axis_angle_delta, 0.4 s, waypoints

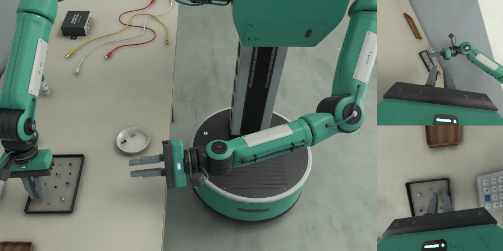R 598 -663 30, 24 2 -97, 9 -100 0, 13. L 565 -412 97, 16 -99 0, -58 -9 81, 18. Camera 1078 -270 830, -67 -1 -75, -2 100 0

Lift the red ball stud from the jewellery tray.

right position: -0.9 -1.0 0.7
left position: 0.0 0.0 0.0
